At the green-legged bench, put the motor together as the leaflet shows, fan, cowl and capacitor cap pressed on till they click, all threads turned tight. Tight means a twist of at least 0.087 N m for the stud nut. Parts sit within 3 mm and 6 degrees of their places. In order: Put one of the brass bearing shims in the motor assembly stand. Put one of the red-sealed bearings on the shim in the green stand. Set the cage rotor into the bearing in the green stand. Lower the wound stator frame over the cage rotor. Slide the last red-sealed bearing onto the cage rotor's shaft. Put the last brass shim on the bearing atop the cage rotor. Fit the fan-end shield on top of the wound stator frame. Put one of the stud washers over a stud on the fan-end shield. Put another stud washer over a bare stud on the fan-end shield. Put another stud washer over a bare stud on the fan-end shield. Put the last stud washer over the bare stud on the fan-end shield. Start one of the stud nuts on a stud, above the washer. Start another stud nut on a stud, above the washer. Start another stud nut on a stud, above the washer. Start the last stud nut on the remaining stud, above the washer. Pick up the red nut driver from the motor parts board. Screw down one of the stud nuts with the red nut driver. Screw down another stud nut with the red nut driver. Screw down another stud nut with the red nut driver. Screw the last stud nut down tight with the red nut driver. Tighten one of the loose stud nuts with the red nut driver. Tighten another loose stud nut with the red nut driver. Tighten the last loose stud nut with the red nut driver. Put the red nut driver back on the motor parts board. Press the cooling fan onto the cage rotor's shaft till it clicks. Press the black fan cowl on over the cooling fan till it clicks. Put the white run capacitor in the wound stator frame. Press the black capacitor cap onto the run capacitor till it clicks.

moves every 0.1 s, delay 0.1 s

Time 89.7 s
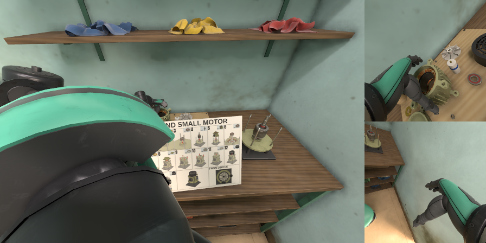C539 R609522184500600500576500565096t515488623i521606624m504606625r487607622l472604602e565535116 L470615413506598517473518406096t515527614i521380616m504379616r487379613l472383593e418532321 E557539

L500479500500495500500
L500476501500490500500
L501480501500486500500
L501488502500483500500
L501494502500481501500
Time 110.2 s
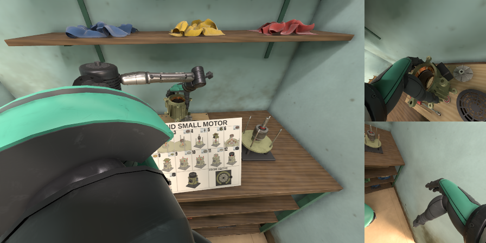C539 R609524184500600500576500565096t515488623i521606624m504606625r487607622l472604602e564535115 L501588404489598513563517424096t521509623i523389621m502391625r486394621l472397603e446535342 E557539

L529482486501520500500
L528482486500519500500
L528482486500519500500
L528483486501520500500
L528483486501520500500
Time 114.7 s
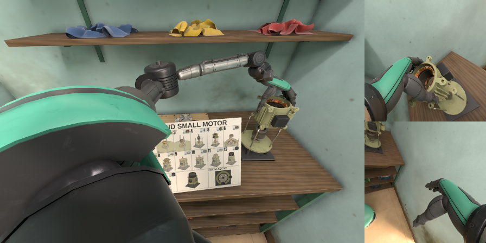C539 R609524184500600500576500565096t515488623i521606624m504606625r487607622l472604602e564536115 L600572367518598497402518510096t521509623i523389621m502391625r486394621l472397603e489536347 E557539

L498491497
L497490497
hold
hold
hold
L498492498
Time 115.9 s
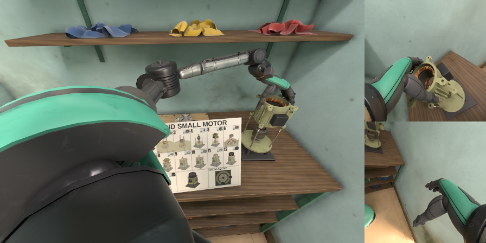C539 R609524184500600500576500565096t515488623i521606624m504606625r487607622l472604602e564536115 L599571368515599495402515510096t521509623i523389621m502391625r486394621l472397603e490536347 E557539

hold
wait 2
L498493498
hold
L498494498
hold
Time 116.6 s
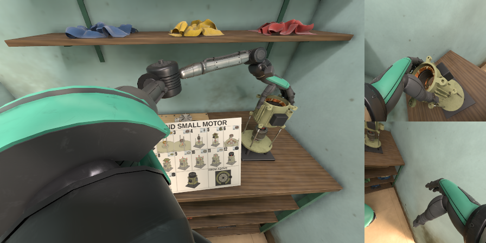C539 R609524184500600500576500565096t515488623i521606624m504606625r487607622l472604602e564536115 L599571369514599495401514510096t521509623i523389621m502391625r486394621l472397603e491536347 E557539

hold
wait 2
L499494499500499499500
L500496499
L500499499
L500499498
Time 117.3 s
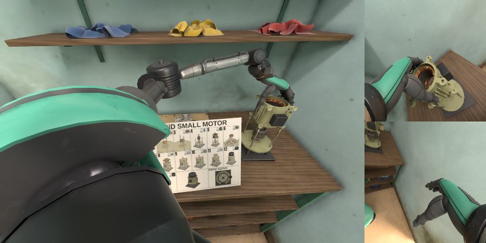C539 R609524184500600500576500565096t515488623i521606624m504606625r487607622l472604602e564536115 L599572369514599495401514509096t521509623i523389621m502391625r486394621l472397603e491536347 E557539

L499498498
L498497498
L498499498
L498501498
L499502499499500500500
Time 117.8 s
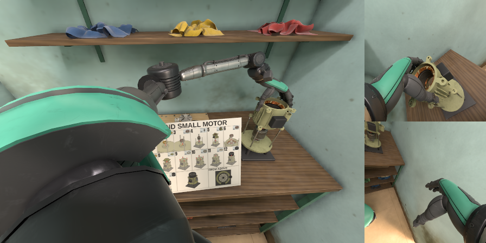C539 R609524184500600500576500565096t515488623i521606624m504606625r487607622l472604602e564536115 L600574369514599495401514509096t521509623i523389621m502391625r486394621l472397603e491537347 E557539

L499499499
L499497498
L498497497
L498498498
L499500498e499500500
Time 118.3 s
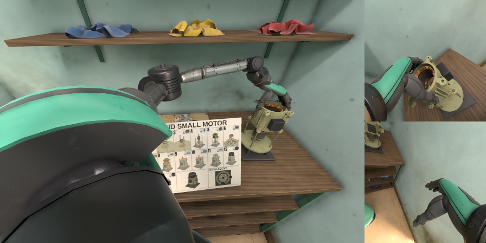C539 R609524184500600500576500565096t515488623i521606624m504606625r487607622l472604602e564536115 L600578369514599494401514509096t521509623i523389621m502391625r486394621l472397603e491538347 E557539

L499499498e501499501
L499498498e501499501
L498498498
L498498498
L498498498
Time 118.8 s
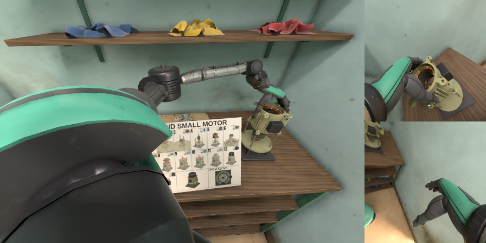C539 R609524184500600500576500565096t515488623i521606624m504606625r487607622l472604602e564535115 L600581369513599494401514509096t521509623i523389621m502391625r486394621l472397603e491539347 E557539

L499498498
L499498499
L499498499
L499499498
L498499498
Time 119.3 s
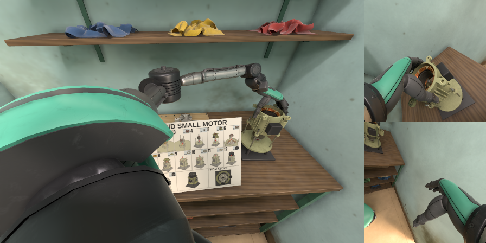C539 R609524184500600500576500565096t515488623i521606624m504606625r487607622l472604602e564535115 L600584369513599494401514509096t521509623i523389621m502391625r486394621l472397603e491540347 E557539

L498499498
L499498498
L499498498
L499498498
L498498498
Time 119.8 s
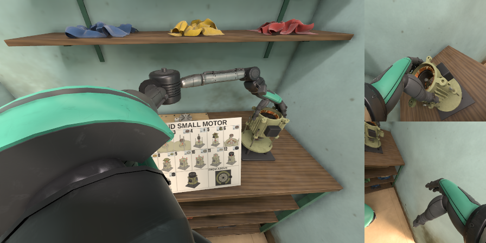C539 R609524184500600500576500565096t515488623i521606624m504606625r487607622l472604602e564535115 L600587369513599494401514509096t521509623i523389621m502391625r486394621l472397603e491542347 E557539

L498498498
L499498499
L499499499
L499499498
L498499498
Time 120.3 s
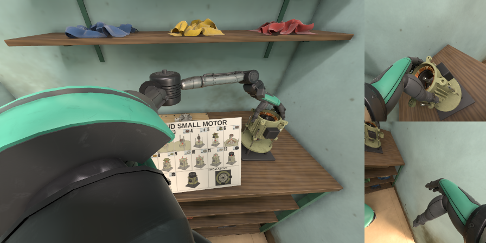C539 R609524184500600500576500565096t515488623i521606624m504606625r487607622l472604602e564535115 L600590369513599494401514509096t521509623i523389621m502391625r486394621l472397603e491543346 E557539

L499498498e499500500
L499498499e500499500
L499498498e499499500
L498499498
L498499498
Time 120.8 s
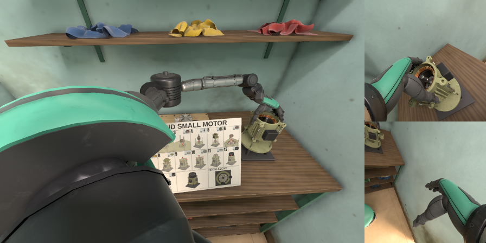C539 R609524184500600500576500565096t515488623i521606624m504606625r487607622l472604602e564536115 L600593369513599494401514509096t521509623i523389621m502391625r486394621l472397603e491544346 E557539

L499499499
L499498499
L499498498
L499498498
L499498498
